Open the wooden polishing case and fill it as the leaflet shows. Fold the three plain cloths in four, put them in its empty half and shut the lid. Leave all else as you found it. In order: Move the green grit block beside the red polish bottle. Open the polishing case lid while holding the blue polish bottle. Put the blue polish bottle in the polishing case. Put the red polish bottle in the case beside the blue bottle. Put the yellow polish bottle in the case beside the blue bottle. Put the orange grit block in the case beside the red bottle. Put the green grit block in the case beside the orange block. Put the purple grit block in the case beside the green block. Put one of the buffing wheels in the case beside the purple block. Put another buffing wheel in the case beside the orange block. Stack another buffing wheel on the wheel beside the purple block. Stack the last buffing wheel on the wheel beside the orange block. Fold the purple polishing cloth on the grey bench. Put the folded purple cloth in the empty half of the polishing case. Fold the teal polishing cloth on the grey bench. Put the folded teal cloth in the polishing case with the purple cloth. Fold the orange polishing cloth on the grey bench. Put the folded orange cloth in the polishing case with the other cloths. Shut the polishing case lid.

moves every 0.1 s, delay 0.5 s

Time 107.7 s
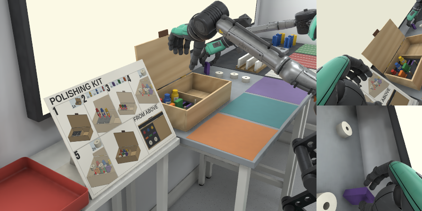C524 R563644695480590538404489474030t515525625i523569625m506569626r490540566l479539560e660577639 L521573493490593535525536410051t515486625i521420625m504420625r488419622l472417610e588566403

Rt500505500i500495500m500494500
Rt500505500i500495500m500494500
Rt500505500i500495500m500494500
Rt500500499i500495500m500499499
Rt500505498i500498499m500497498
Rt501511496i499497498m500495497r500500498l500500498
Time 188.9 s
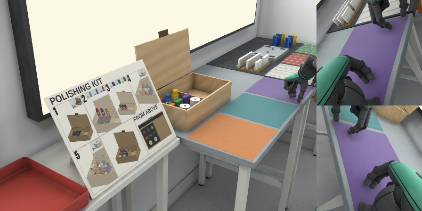C524 R679653647499600500401499483034t515522624i524571625m506572625r490540566l479539560e780602689 L651653608500600502517501402034t515478624i523428625m507429625r490460566l479461560e642584501

hold
Rt500499501
hold
R499501500t501500500i500499500 Lt500499500m500501500
R498501500t501507499i499495499m500496499r500500499l500500499 L499502501t501494499i500502500m499503499r500500499l500500499
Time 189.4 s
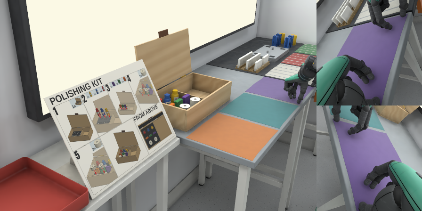C524 R679654647499600500401499483034t515523624i524571625m506572625r490540566l479539560e780602689 L651654608500600501517501402034t515478624i523428625m507429625r490460566l479461560e641584502

Rt500503500i500496500m500496500r499500500l500500499 Lt500498500i500501500m500502500r499500500l500499500
R497501500t501506499m500498499r500500499 L499501502m500501500r499500500
R497501500t500499501m500500501r500500501l500500501 L499501502t501494499i500503499m500503499r500500499l500500499
R497501500t500500501 L499501503t501486497i500507499m500507498r500500497l500500497
R498501500t500507499i499496499m500496500r500500499l500500499 L499501503t501486497l501500497
R497501500t501517495i499491498m499491497r500500497l501500497 L499501503t499501501i500501501m500502501r500500501l500500501
R497501500t501516495 L499500503t499504503i500501501m500502502
R497500500t500499501i501498501m500498501r500500501l500500501 Lt499504503i500501501
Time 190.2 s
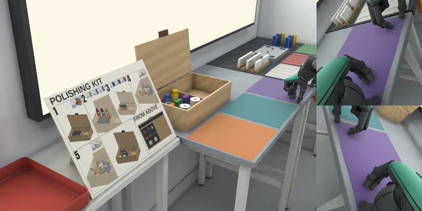C524 R678654647499600500401499483026t515527624i524567625m506569624r490540566l479539559e779603688 L651654609500600501517501402030t515476624i523430625m506431625r490460566l479461560e641584503

R498500500t499493503i501500501m501500502l500500502 L500501502t500500501i500503500m500504500
R498500500t499493503i501499501m501499502 Lt500497500i500504500m500505500
R497500499t500500502i500497501m500496501 L499502502t500496500i500504500m500505500
Rt500502501m500496500 L499501502i500504500m500505500
R497501500t500503500i500496500m500495500 L499501503t500497500i500504500m500505500
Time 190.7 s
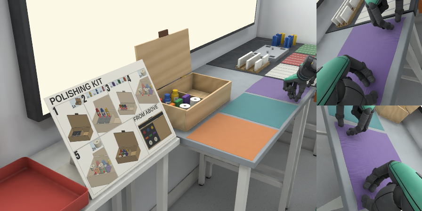C524 R677654647499600500401499483005t516541621i523559624m506561623r490540564l479539557e777603688 L650654610500600502517502402016t515468624i523436625m506438625r490460566l478461559e641584504

Rt500505500i500494500m500495500 Lt500496500i500504500m500505500
R498501500t500505500i500494500m500495500 L499501502t500496500i500504500m500505500
R499501499i500494500m500495500 Lt500496500i500505500m500505500
Rt500505500i500494499m500495500 Lt500496500i500505500m500505500
Rt500505500i500495499m500495500 Lt500496500i500505500m500504500
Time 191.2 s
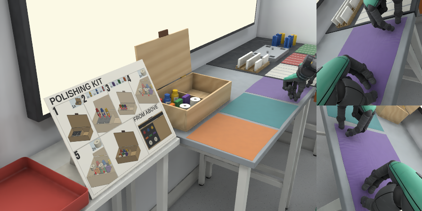C524 R676654647499600500401499483008t515535625i524558626m506559625r490540566l479539559e776604688 L650654611500600501517501402007t515464624i523441625m506444625r490460566l478461559e640584505

Rt500506500m500494500 Lt500495500i500505499
Ri499497499 Lt500495500i500505499
Rt501507497i498495498m499496498 L500502500t500494500
Rt502516494i497491497m499493496r500501498l500501498 Lt500494498i499502499m499503498
Rt502525490i495488495m498489493r500500497l501500497 Lt501487495i498506498m499507496r500500498l501500498
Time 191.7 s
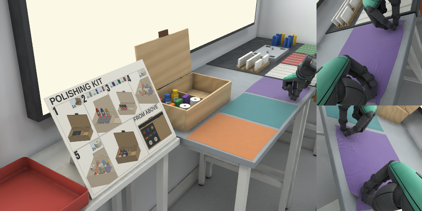C524 R675654647499600500401499483000t515541625i524550626m507551626r490540566l479539559e776604688 L650654612500600502517502402000t515460624i524448625m507451626r490460566l478461559e640585505

Rt502526490m498488493 Lt502477491i496511496m498511494r500500497
Rr500500497l501501497 Lt502474490i496512495m498512493l501499497
Ri497488495m497489494r500500497l501501498 Li496512495r500500497
Rl500500498 Lm497510494r500500497l501500498
Rm497489494r500500497l500500498 Ll500500498
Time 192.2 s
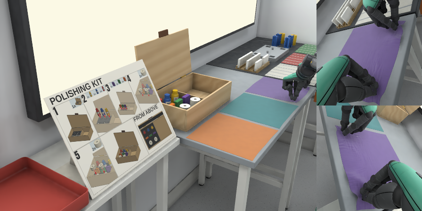C524 R675654647499600500401499483000t515543625i524547625m507548626r490541564l479539558e776604688 L650654612500600502517502402000t515458625i524450625m506452626r490460565l478461559e640585505

Rl500500498 Lr500500497l500500498
Ri495489495r500501497l500501498 Ll500500498
R500499500l500501498 L499499500r500499497l500499498
R500496500 L499496500
R500492500t501519492i495494497m499493495r500500501l500500501 L499492500t501482492i497510496m499507495r500499500l501500500
